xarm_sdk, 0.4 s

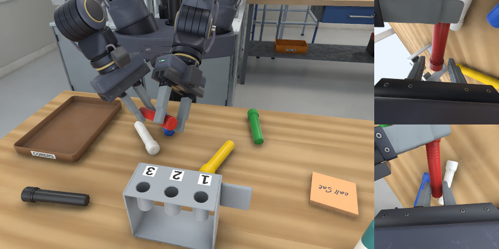R 597 -2 79, -1 43 -90, 72 -63 -30, 21. L 659 63 97, 74 -18 -65, -43 61 -66, 46. Camera 1077 134 389, -81 -7 -58, -7 100 -2
right.set_servo_cartesian([597.3, -2.2, 78.5, -161.5, -17.7, 43.2])
right.set_gripper_position(166)
left.set_servo_cartesian([659.1, 62.7, 96.7, -134.6, 22.1, -123.8])
left.set_gripper_position(359)

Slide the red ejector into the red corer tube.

right.set_servo_cartesian([622.8, -15.8, 76.4, -168.4, -15.9, 52.3])
right.set_gripper_position(2)
left.set_servo_cartesian([677.7, 88.6, 123.1, -134.6, 22.1, -123.9])
